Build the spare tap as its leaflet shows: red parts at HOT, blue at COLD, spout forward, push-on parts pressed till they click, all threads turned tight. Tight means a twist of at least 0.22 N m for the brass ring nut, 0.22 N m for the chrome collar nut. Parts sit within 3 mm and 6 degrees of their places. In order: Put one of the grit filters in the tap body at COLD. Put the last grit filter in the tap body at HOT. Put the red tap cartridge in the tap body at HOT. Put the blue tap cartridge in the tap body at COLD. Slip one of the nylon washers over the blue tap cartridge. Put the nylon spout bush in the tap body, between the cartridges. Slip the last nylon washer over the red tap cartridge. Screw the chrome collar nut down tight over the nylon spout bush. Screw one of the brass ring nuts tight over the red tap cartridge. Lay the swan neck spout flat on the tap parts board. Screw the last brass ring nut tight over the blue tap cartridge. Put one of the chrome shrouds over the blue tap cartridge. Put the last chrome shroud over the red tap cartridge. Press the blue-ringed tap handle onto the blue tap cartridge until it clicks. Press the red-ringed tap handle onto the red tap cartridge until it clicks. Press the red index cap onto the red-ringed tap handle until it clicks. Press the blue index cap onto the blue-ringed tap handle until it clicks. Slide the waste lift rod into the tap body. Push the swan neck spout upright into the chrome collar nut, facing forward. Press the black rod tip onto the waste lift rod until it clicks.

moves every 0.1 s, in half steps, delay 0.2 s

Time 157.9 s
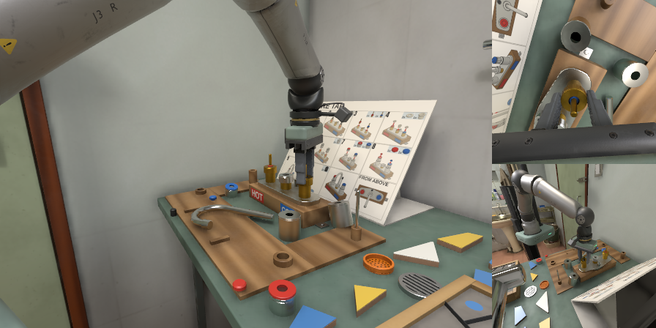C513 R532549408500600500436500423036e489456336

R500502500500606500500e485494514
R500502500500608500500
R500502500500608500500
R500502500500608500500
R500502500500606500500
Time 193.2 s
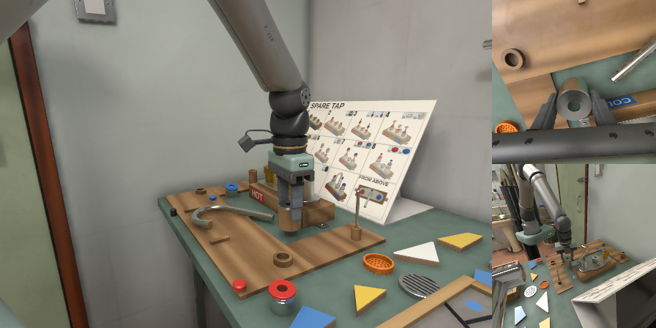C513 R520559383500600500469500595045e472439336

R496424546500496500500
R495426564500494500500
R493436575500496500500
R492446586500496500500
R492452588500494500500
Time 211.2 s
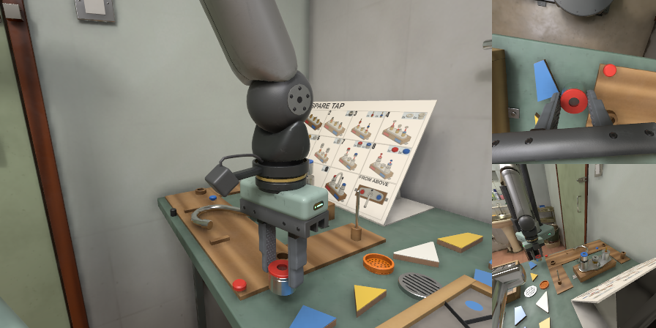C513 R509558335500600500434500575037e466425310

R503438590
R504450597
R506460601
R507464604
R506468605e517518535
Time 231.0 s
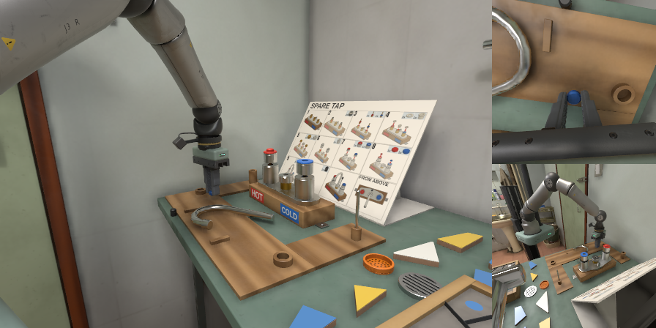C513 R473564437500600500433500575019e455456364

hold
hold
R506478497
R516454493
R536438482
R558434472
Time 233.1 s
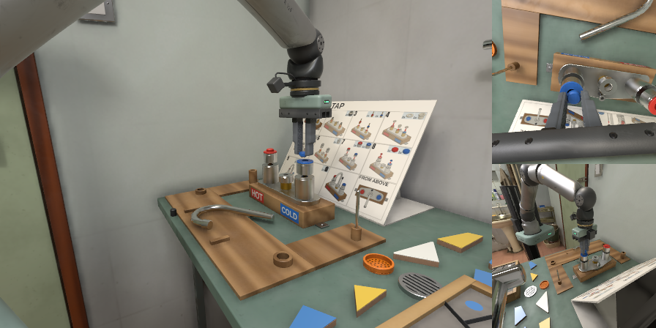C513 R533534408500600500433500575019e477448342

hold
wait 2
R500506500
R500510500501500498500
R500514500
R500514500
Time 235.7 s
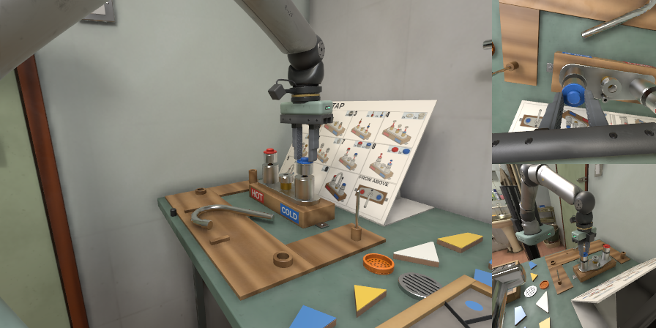C513 R533536408501600500433500575030e477448342

hold
hold
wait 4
R503480490
R510460478
R530466448
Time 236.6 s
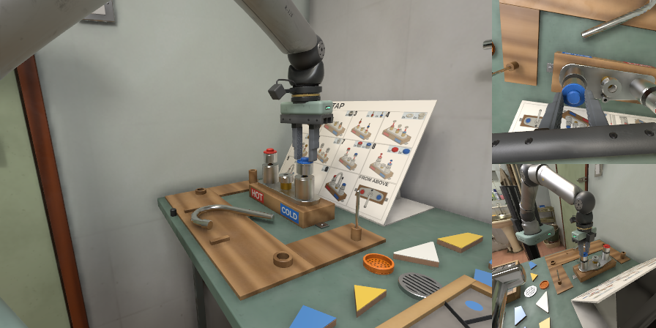C513 R533536408501600500433500575030e477448342

R547486419
R554502407
R552514407499500502490e527492451
R549528415
R542536427500500500500
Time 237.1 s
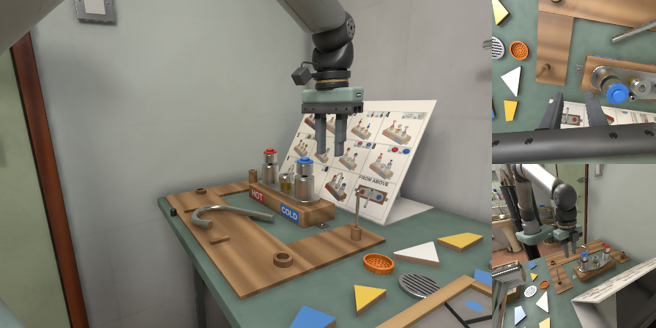C513 R543531389501600500433500575030e479443333

R524538454
R513530478
R504516493
hold
R500500500
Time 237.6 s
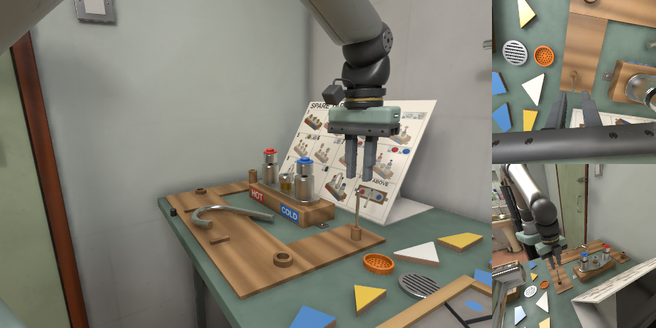C513 R551539375500600500433500575020e485444325

hold
R499504502
R500518500
R500534500501500498500
R500544500
R500544500
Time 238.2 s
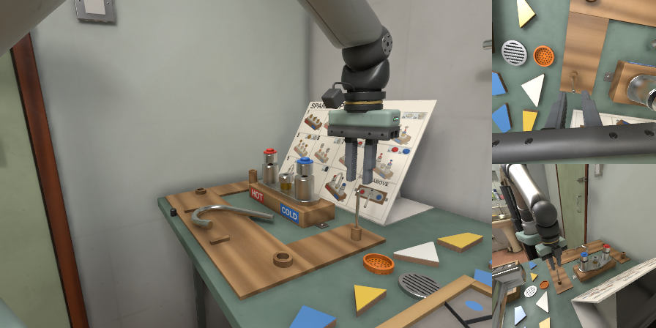C513 R551542375500600500433500575020e486445326

R502534501
R499522502
R499512502
hold
hold
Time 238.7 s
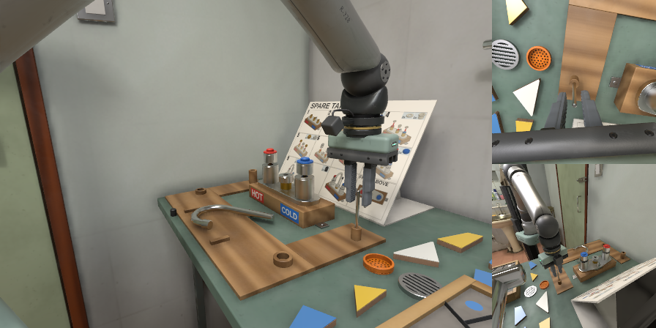C513 R551551375501600500433500575020e488448327

R498498499500500500480
hold
R500500500
hold
R500496500
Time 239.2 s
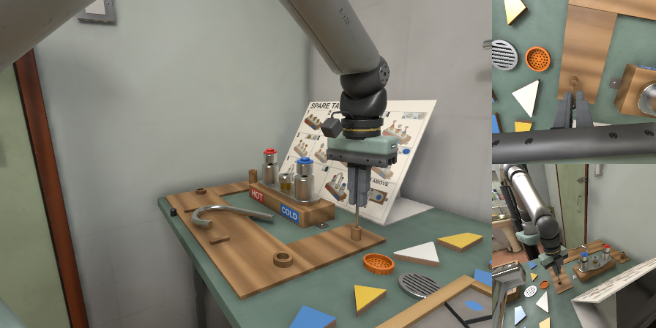C513 R551552375501600500433500575005e488448328

R500480500
R500462500
R500456500
R500462500
R500478500
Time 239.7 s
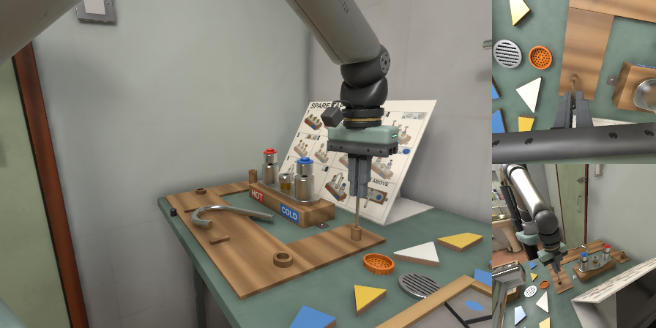C513 R551545375501600500433500575005e486445326

hold
hold
R499476506
R494448518
R484430539
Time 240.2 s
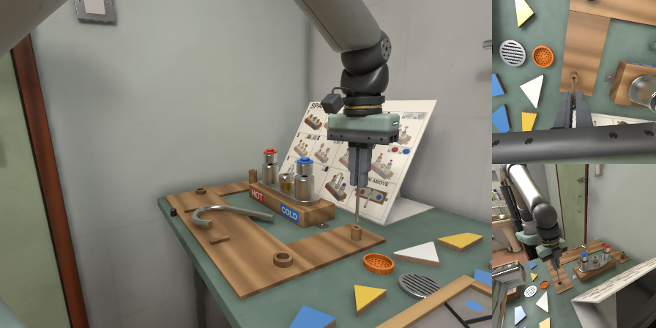C513 R551542375501600500433500575005e485444326

R478422561
R472426576
R468436586
R466448589
R466458594
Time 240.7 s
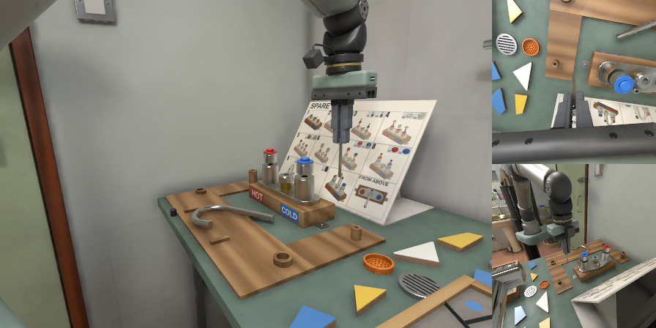C513 R545522390501600500433500575005e480442330

R463470599
R462488601
R466520594
R471552581
R479576555
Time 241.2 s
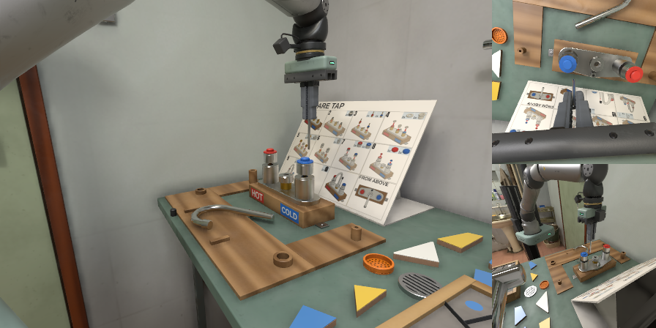C513 R534515420501600500433501575005e477455349

R488584532
R496566514
R498544503
R500518500
hold
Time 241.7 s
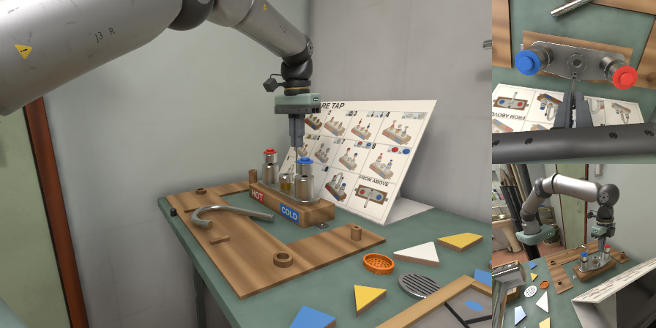C513 R531533428501600500433500575005e478463355

R500500500
hold
R500500500
R500506500
R500512500
R500514500
R500514500
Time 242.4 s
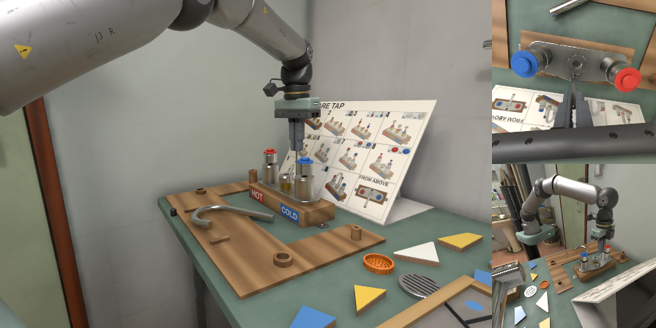C513 R531535428501600501433500575005e478464356

R500516500
R500516500
R500514500
R500512500
hold
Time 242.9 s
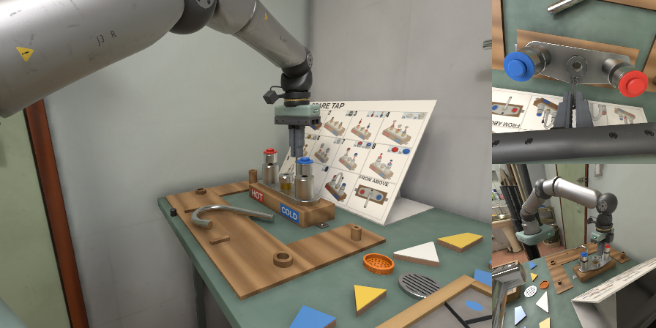C513 R531539428501600500433500575005e478465356

hold
R500500500
hold
R500500500500500500510
hold
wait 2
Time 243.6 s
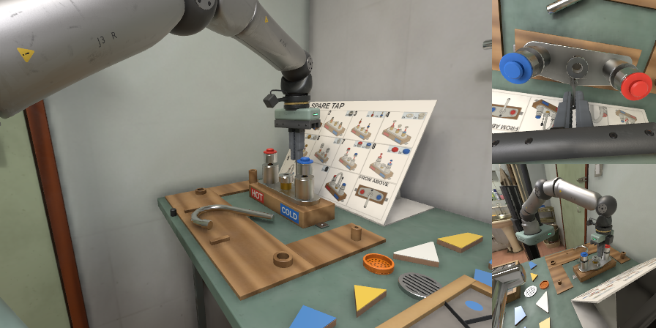C513 R531541428501600500433500575015e479465356

hold
hold
hold
hold
hold
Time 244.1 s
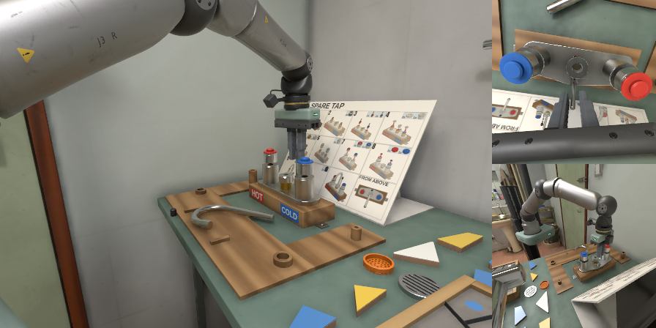C513 R531541428501600500433500575015e479465356

hold
hold
R500480500
R496458500
R475444495499494502500
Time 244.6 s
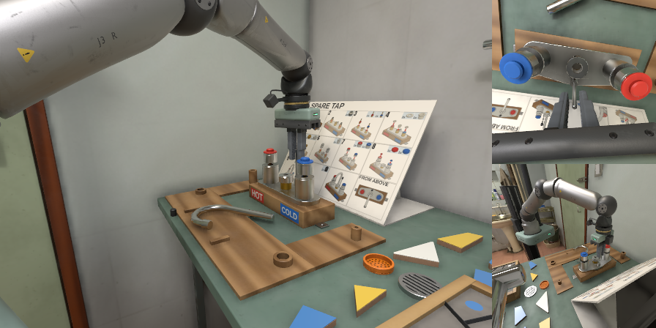C513 R531541428501600500433500575015e479465356

R456446493497484505500
R442464489489466510500
R438488487483448513515
R435500488478440515500
R434502487477440512500
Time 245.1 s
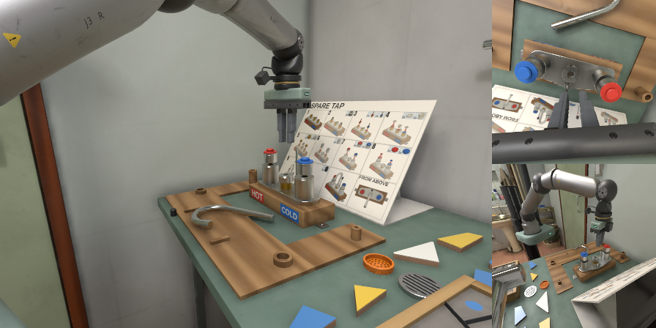C513 R523528427497600497424500565015e475458354

R434508489476440509500
R436510486475440506500
R436518486475442504500
R438520487474442501500e468498519
R443526487473440498500
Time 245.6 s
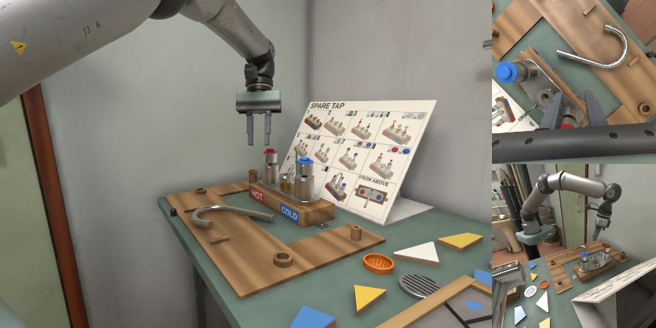C513 R505530423496596472401499512030e468458359

R446534485475440495500
R452542486476440490500
R459548487477440489500
R469554489478442487500
R479558488481442484500
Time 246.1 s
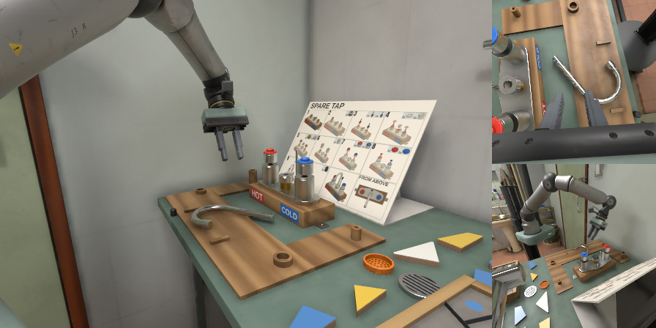C513 R489538419522586454411498455030e458457364

R487564490486448485500
R495562493489458487500
R500550496493476492500
R502534497
R501518498
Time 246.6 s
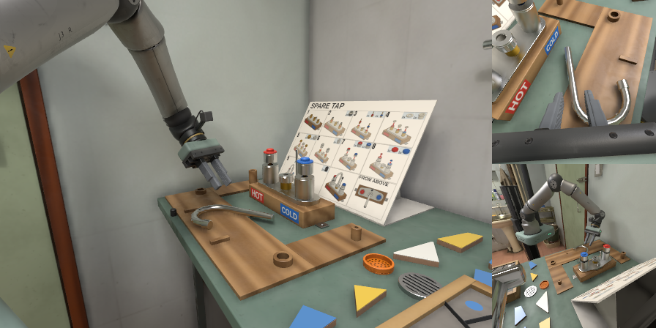C513 R484555417556573460444497417030e448457368

hold
hold
hold
hold
R510512494500498500500
R518524490
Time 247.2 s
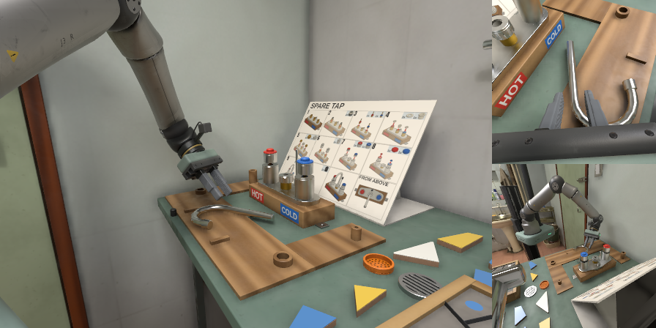C513 R484559416558572461446497416030e447459370

R522530485
R523530484
R520524486
R511516493
R504508498
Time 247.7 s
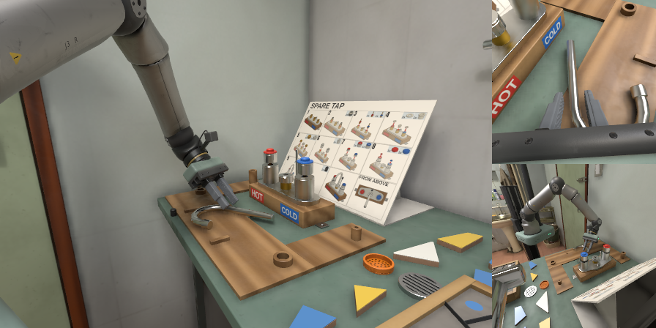C513 R489565413558572462447497415030e450461370

R503502499
hold
R500500500500500500478
hold
hold
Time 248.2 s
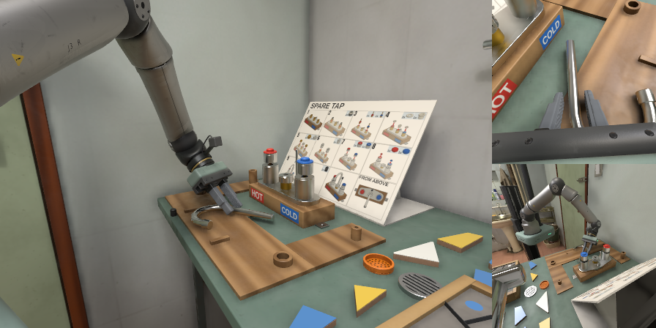C513 R490568412558572462447497415030e450462370

hold
R500492500
R500480500
R500472500
R500474500
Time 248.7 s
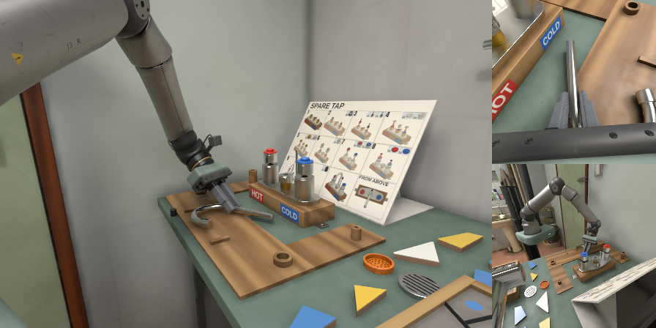C513 R490566412558572462447498415015e450461370

R500480500
hold
hold
hold
R500476500502500504500
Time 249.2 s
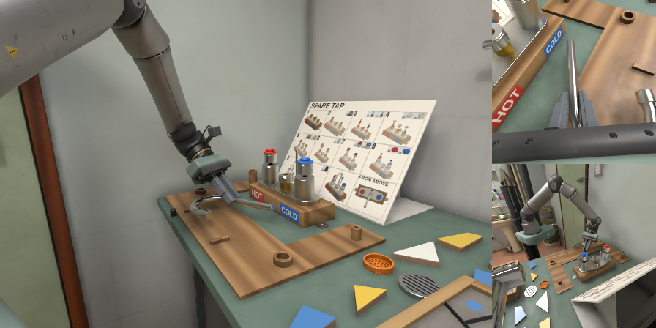C513 R490562412558572462447498415015e450458368

R503452502505502507500e516468472
R508442502515510522500
R513442505524516537500
R518440506530518543500
R521442508533520542500
